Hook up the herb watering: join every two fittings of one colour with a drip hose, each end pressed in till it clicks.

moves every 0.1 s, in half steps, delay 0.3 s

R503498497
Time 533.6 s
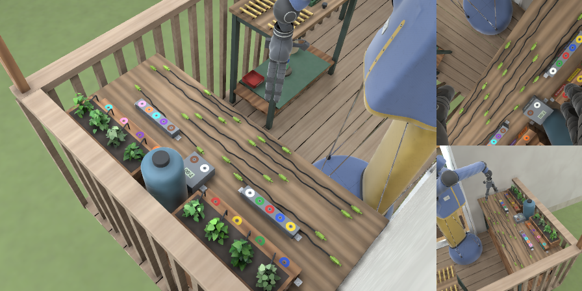C555 R549735488500600500480500402152t500408677i515590678m485590678e573624594

R503498497
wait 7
Rt500501500i500499500m500499500
R501500499t500509500i500491500m500491500
R501504499t500512500i500488500m500488500
Rt500511499i500489499m500489499
R503500497t500508499i500490499m500490499
Rt500506500i500489500m500489500
Rt500506500i500488500m500488500
Rt500506500i500488500m500488500
Rt500507500i500488500m500488500
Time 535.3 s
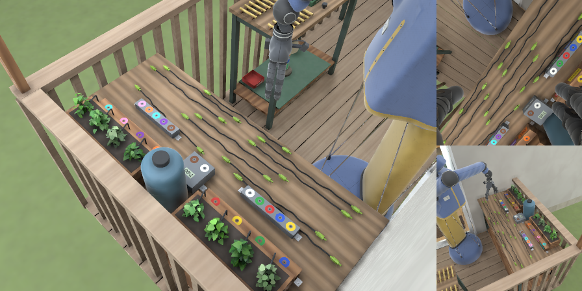C555 R549736488500600500480500402127t500423676i515573678m485573678e573624594

R503496497t500508500i500488500m500488500
R504494496t500509500i500488500m500488500
Rt500509500i500488497m500488497
Rt500509500i500488492m500488492
Rt500510500i500487486m500487486
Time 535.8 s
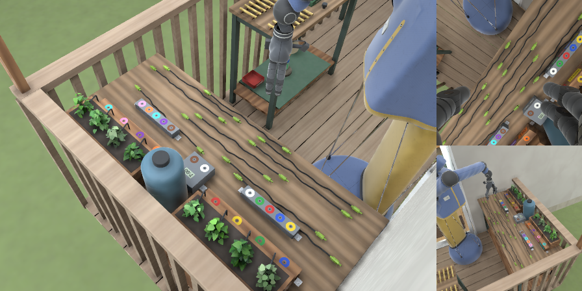C555 R549736488500600500480500402102t500433677i515557678m485557678e573624593

Rt500510500i500488486m500488486
Rt500510496i500489490m500489490
Rt500512489i500490495m500490495
Rt500512485i500493499m500493499
Rt500512486i500495500m500495500
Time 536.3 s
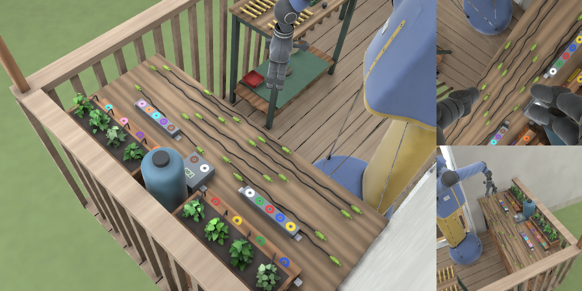C555 R550736488500600500480500402066t500447677i515535665m485535665e573624593

R501498499t500510492i500496500m500496500e493502498
Rt500507497i500497500m500497500e489498497
Rt500506500e486498497
R503500497t500505500e484498498
Re484496498
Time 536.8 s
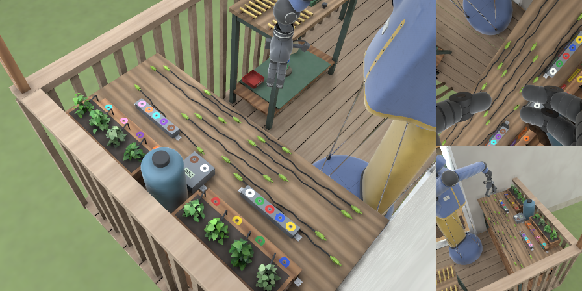C555 R550736488500600500480500402034t500468659i515524660m485524660e572623593

Rt500506498i500497499m500497499e483494497
Rt500501499i500499499m500499499e482494498
Rt500505498i500495498m500495498e480492497
Rt500500501i500501500m500501500e480490497
Ri500502501m500502501e480488497
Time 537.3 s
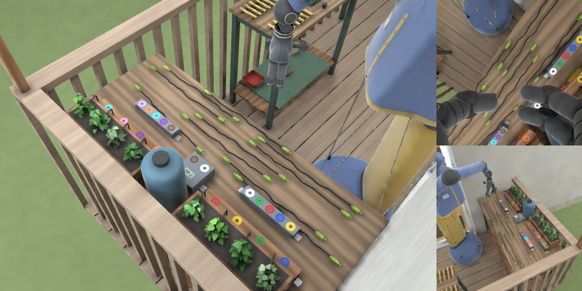C555 R550736488500600501480500402025t500475658i515522660m485522660e570621593

Re480490497
Re480490497
Re482490495
Re482490495
Re482490495
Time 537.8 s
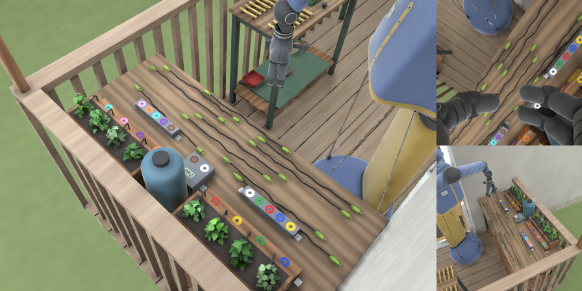C555 R550736488500600501480500402023t500476658i515522660m485522660e566616592

Re482490495
Re482492495
Re483492494
Re483492494
Re483490494
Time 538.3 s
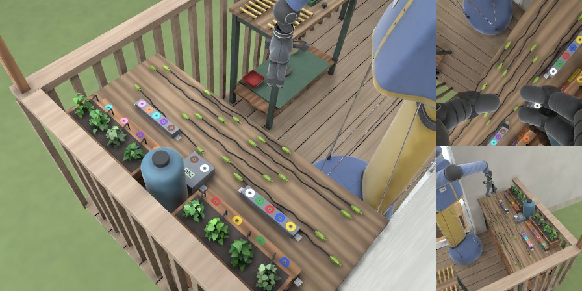C555 R549736488500600500480500402024t500476658i515523660m485523660e562612590

Re486490494
R503496497e487496496
Re490500498
Re492498497
hold
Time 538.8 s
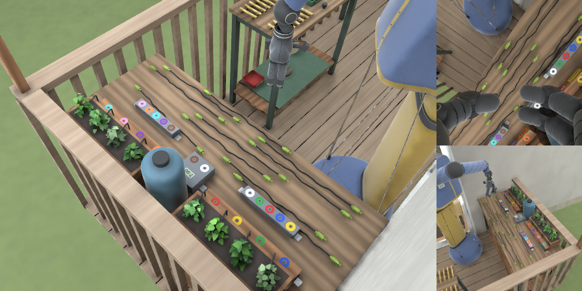C555 R549736488500600501480500402024t500476658i515523660m485523660e558607588

R504494499e494502500
hold
hold
R501498499
hold
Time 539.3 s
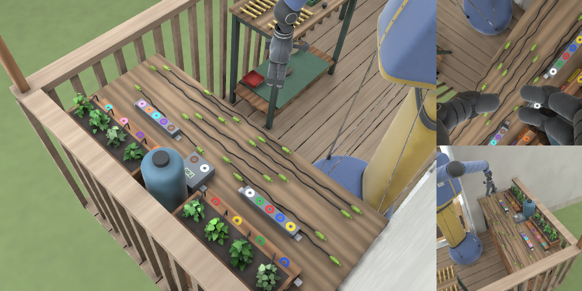C555 R550736488500600500480500402024t500476658i515523660m485523660e557605588

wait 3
R503496500 B500500501
R501496501 B500500502
R500496503500502500500 B500499503
R499496504 B500499504
R498496507500502500500 B500499505
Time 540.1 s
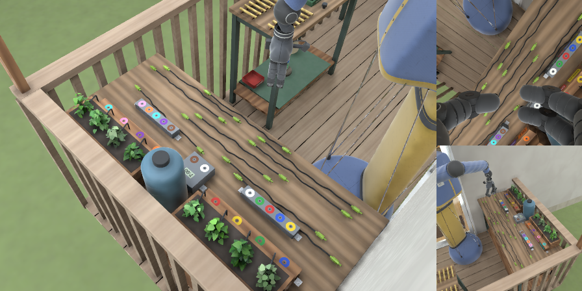C555 R550736488499600500480500402024t500476658i515523660m485523660e557605588

R500498508500502500500 B500499505
R500498508500504500500 B500499506
R497496511 B500498508
R497496511500504500500 B500498509
R496498513 B500498509
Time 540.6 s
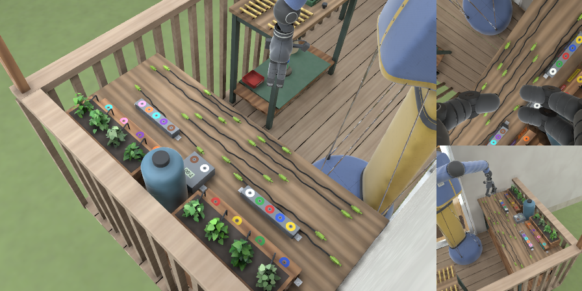C555 R550736488500600500480500402024t500476658i515523660m485523660e556605588

R496498515501504501500 B500498510
R496496515501504501500 B500498511
R496496515500506500500 B500498512
R495498518500506500500 B500497513
R494498523500506500500 B500497514
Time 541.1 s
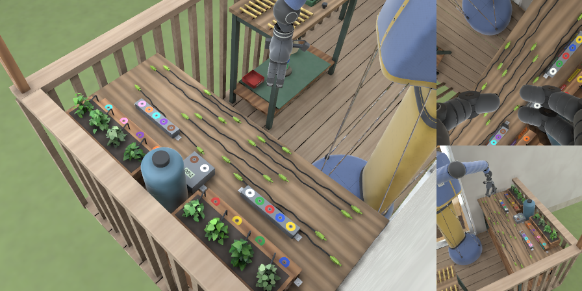C555 R549736488499600500480500402024t500476658i515523660m485523660e554606588

R493498521501506499500 B500497515
R491498520501506499500e498502518 B500497516
R490500518500506500500 B500497517
R490498521500506500500 B500497517
R490498524501506501500 B500496518
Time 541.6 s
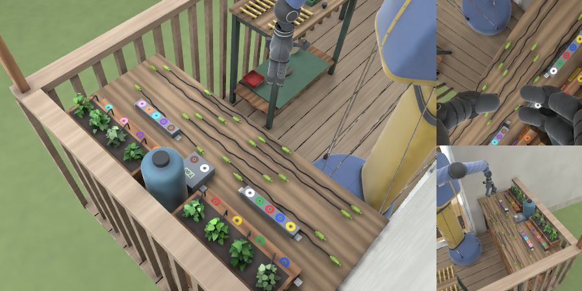C555 R550736489500600500479500402024t500476658i515523660m485523660e551606589

R490498527501508501500 B500496518
R490498527500508500500 B500496519
R490498527500508500500 B500496520
R490496530500508500500 B500496521
R491496531500508500500e501498538 B500495520
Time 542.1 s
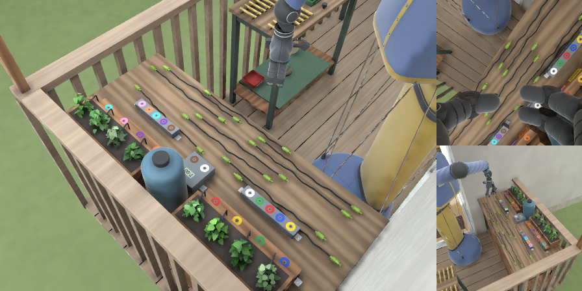C555 R549736489499600500480500402024t500476658i515523660m485523660e546607588

R491496534500508500500 B501495521
R492494538501510501500 B501495522
R494496540500510500500 B501495522
R492496538500510500500 B500495522
R490496535500510500500 B500495523
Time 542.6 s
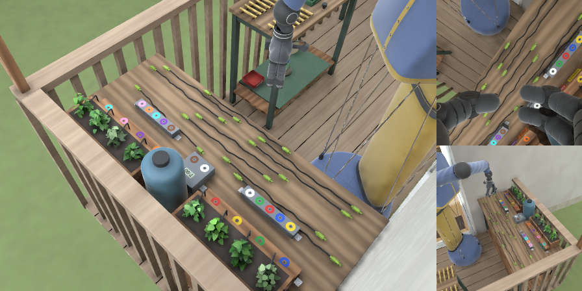C555 R549736488499600500480500402024t500476658i515523660m485523660e542606588

R488496531503508500500 B500495524
R490498532503508500500e498502533 B500495524
R487498535500510500500 B500496525
R490496538500510500500 B500496525
R488496539500510500500 B500495525
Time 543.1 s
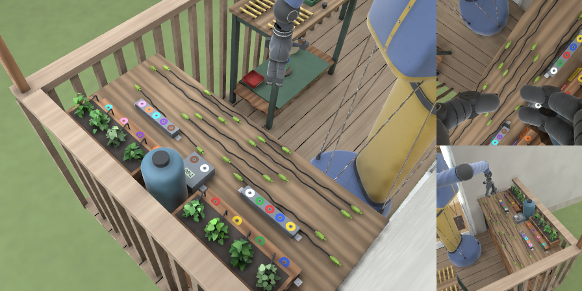C555 R549736489499600500480500402024t500476658i515523660m485523660e537607588

R488498539500510500500 B500494524
R488498539501510501500 B500495525
R488498539501510501500e498504535 B500495526
R487496535501510499500e498504538 B500495525
R490496535501510499500 B500494526
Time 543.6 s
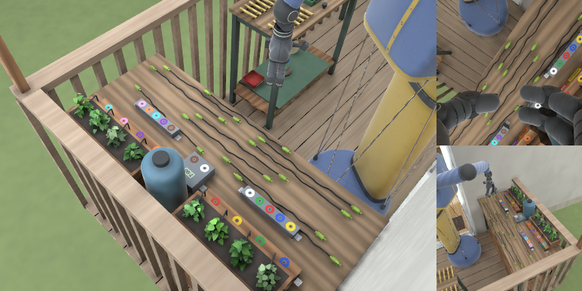C555 R549736489500600500480500402024t500476658i515523660m485523660e531607588

R490496538500510500500 B500495526
R490498541501510501500 B500495526
R487498541501512501500 B500495525
R490498538500510500500 B501494525
R490496538500510500500e495506544 B501495525
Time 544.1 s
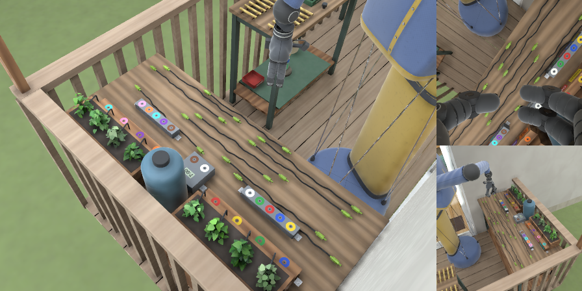C555 R549736489500600500480500402024t500476658i515523660m485523660e525607586

R487496538500510500500e498504541 B500495525
R488496537500510500500e497506542 B500495525
R491496537500510500500 B500495525
R491496537501510501500 B500495524
R490498538503510500500 B500495524
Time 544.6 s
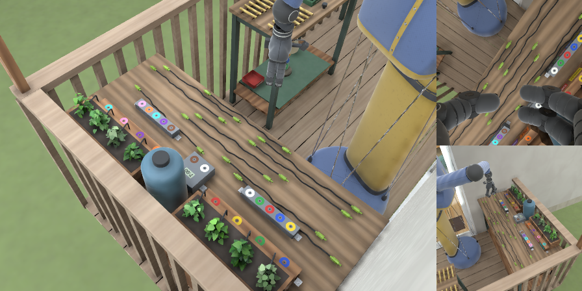C555 R549736489500600500480500402024t500476658i515523660m485523660e519607585

R490496538500510500500 B500495524
R491496539500510500500 B500495523
R492494541500508500500 B500495522
R491496537500508500500e498506530 B500495522
R491498528501508501500e497506528 B500495522
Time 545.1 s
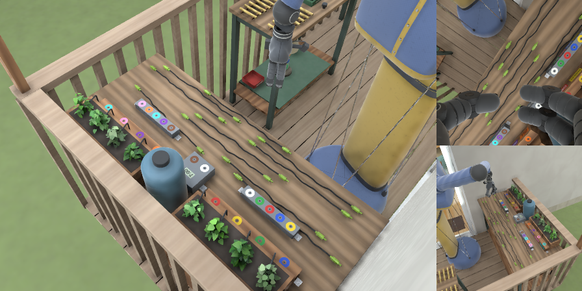C555 R549736488500600500479500402024t500476658i515523660m485523660e514609584

R494496523503508500500e494510534 B500496521
R494496525503508500500 B500496521
R493498530500508500500 B501496520
R490498532500508500500 B501496519
R488498534500508500500 B500496518
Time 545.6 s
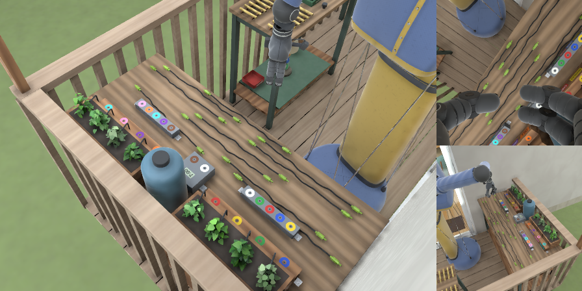C555 R549736489500600501480501402024t500476658i515523660m485523660e509609580

R490496530500508500500 B500496518
R494496525500508500500 B500496518
R497496523501506501500e495504530 B500497517
R497496523501506501500 B500497516
R495496521500506500500 B500497515
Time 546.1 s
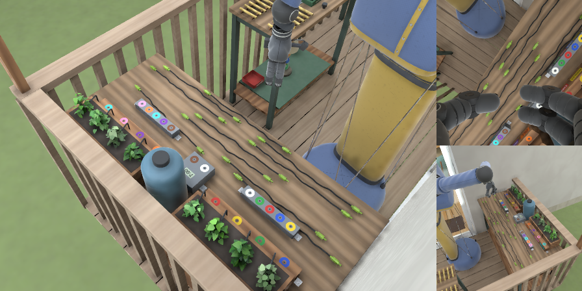C555 R548736489500600500479500402024t500476658i515523660m485523660e504611580

R494496523500506500500 B500497514
R494496523500506500500 B500497513
R495496521 B500497513
R497498520501504501500 B500498512
R498498516501504501500 B500498511
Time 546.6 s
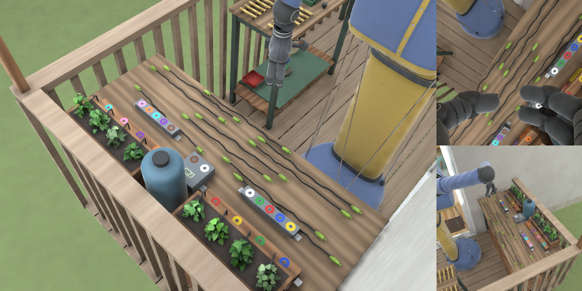C555 R549736489500600500479500402024t500476658i515523660m485523660e502611578

R500496511500504500500 B500498510
R498496513500504500500 B500498509
R498496513500504500500 B500498508
R500496511 B500498507
R500496511500502500500e500504511 B500499506
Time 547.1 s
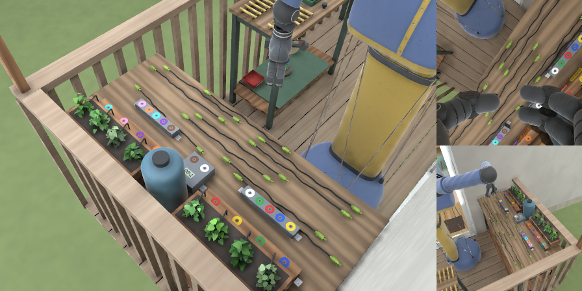C555 R549736489500600500480500402024t500476658i515523660m485523660e499612577

R501496507 B500499505
R504496504500502500500 B500499504
R503496506 B500499503
B500500503
hold
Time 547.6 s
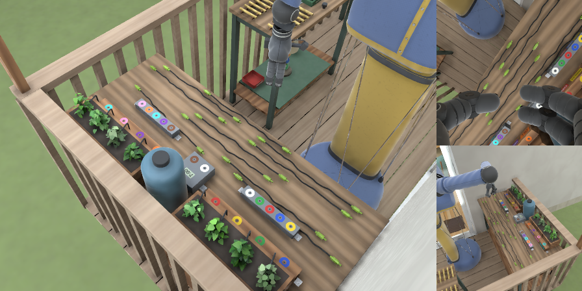C555 R549736489500600500480500402024t500476658i515523660m485523660e498611576

hold
hold
hold
hold
R504498499
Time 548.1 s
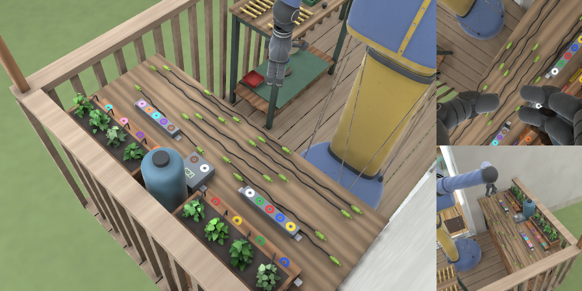C555 R549736489500600500480500402024t500476658i515523660m485523660e498612576

R506498497
R507500496497500500500
R507500496
R509500494499498499500e491522506
R510502493499498499500e489526505
R510504493497500500500e490526504
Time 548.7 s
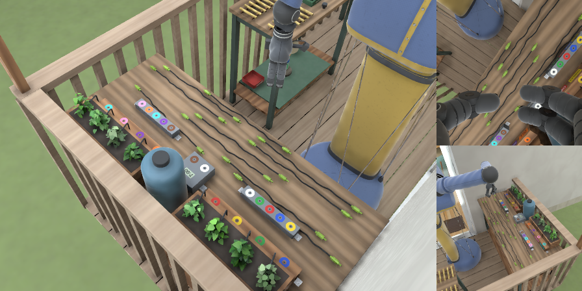C555 R549737488500600499480499402024t500476658i515523660m485523660e497612576

R510504490496500499500e490524507
R511504489496498499500e490526504
R513504487496498499500e489526505
R514506489496500499500e490530504
R513506487494500500500e489532505
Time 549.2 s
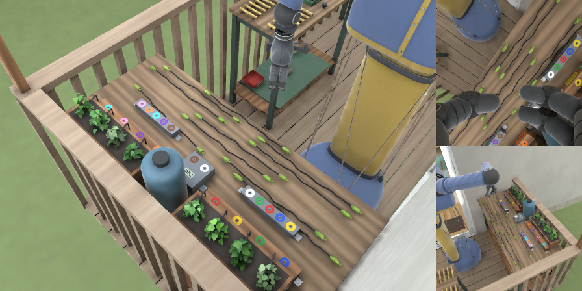C555 R551738486501600497481497402024t500476658i515523660m485523660e496617575

R514506486493498498500e489534508
R516506485493498498500e487536507
R517506483493500498500e487538507
R519508482492500497500e489540508
R519508482492500497500e489542508
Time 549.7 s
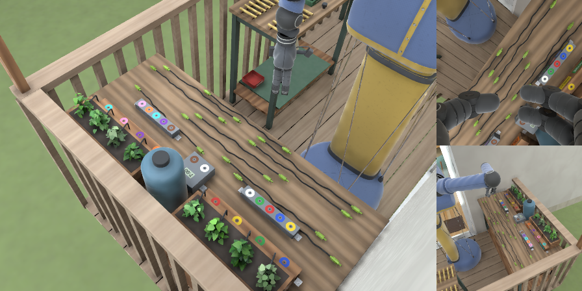C555 R554741482503600492482492402024t500476658i515523660m485523660e494623574

R516508482492500497500e490544507
R517506480492500497500e490546507
R517508480492500497500e489544511
R519506479490500496500e490548513
R519508479489500497500e490550513
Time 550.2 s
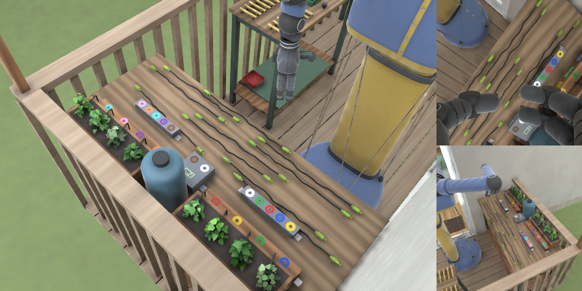C555 R558744477506599485482486403024t500476658i515523660m485523660e492632574

R517508480489500497500e491552514
R517506480489502497500e491552517
R519506479489502497500e493554513
R519504479489502497500e494556511
R519506479489502497500e494554514
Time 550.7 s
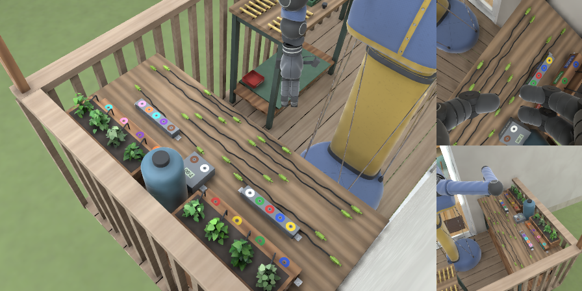C555 R562747471509597476481478404024t500476658i515523660m485523660e490642575

R517506478487504496500e495556518
R514504478487504496500e494560525
R513504482489504497500e494560525
R513502482489506497500e497560520
R513502479486506497500
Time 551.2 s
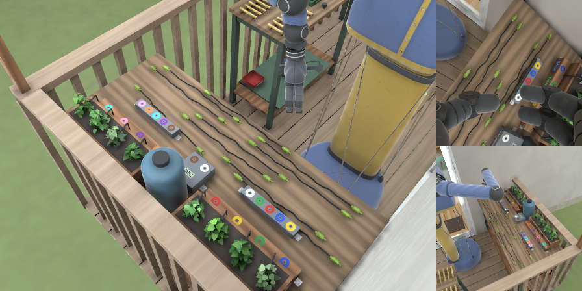C555 R566749465511593466478469408024t500476658i515523660m485523660e488654576

R512504480486506497500e501562530
R509498480487506496500e502562528
R506502483489508497500e501566530
R503502483487510498500e501564533
R503498483486510497500e507558533
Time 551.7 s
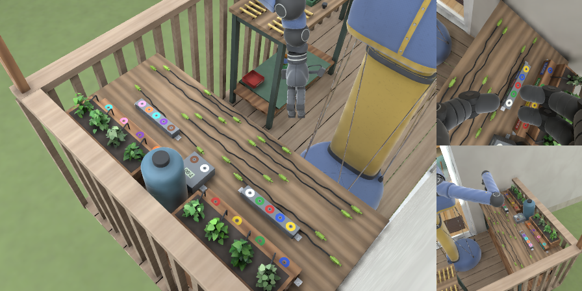C555 R568750459512589455472460413024t500476658i515523660m485523660e488668579

R502500484489510497500e504558535
R499500487489510497500e507560538
R496500487487510498500e509560538
R493500490487512498500e512560538
R490498490487514498500e512558541
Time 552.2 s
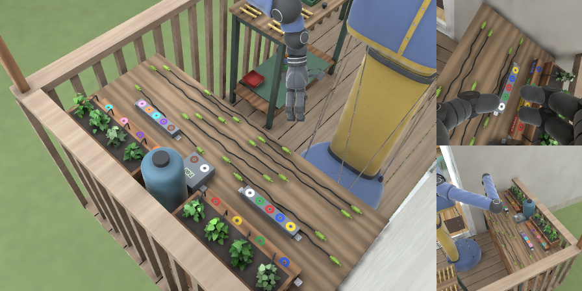C555 R567751455510584446464453420024t500476658i515523660m485523660e489679583

R490500493489514497500e515556541
R490500493490514498500e512558541
R490500493490514498500e515556538
R490500493489514497500e519554540
R493500493489516497500e518554538
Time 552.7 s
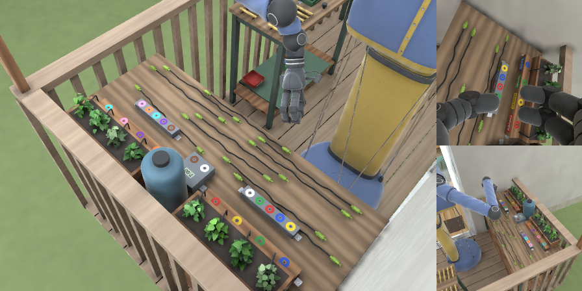C555 R564752452505577437453446430024t500476658i515523660m485523660e491692590

R494500491489516494500e521556538
R496500490489516494500e522556537
R499500490489518491500e524556536
R502498490487518490500e526554533
R502500487489518489500e528558532
